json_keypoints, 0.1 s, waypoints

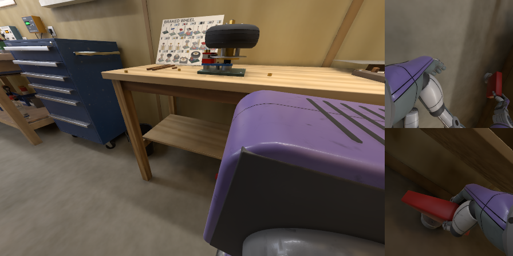R 174 -625 189, 1 -43 -90, -4 -90 43, 2, tips 15 34 122, 23 52 123, 6 51 122, -10 44 56. L 400 -128 248, -66 -75 0, -26 22 94, 96, tips 15 26 115, 22 -118 116, 4 -119 117, -12 -120 113. Base. Head -69 31. Camera 239 -84 909, 31 -79 -52, -93 -36 0
{"right": {"points": [173.2, -573.3, 297.7, 174.9, -614.8, 184.6, 173.8, -635.0, 194.2], "thumb": [14.6, 33.7, 122.2], "index": [23.1, 51.7, 123.1], "middle": [6.0, 50.6, 121.7], "ring": [-10.0, 43.7, 56.0]}, "left": {"points": [479.7, -37.4, 248.0, 385.5, -114.6, 302.1, 415.4, -140.5, 193.1], "thumb": [15.0, 25.5, 115.1], "index": [21.6, -118.4, 115.9], "middle": [3.7, -119.3, 117.0], "ring": [-12.3, -119.9, 113.5]}, "base": [0.0, 0.0, 0.000], "head": [-1.200, 0.549]}

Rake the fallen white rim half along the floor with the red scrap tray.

{"right": {"points": [173.3, -574.4, 297.7, 175.1, -615.3, 184.4, 174.2, -633.4, 192.7], "thumb": [18.0, 64.7, 108.6], "index": [22.0, 46.6, 121.2], "middle": [4.4, 33.7, 112.6]}, "left": {"points": [479.7, -37.4, 248.0, 385.5, -114.5, 302.2, 415.4, -140.5, 193.2], "thumb": [14.3, 26.6, 114.6], "index": [21.5, -118.3, 115.5]}, "base": [0.0, 17.3, 0.002]}
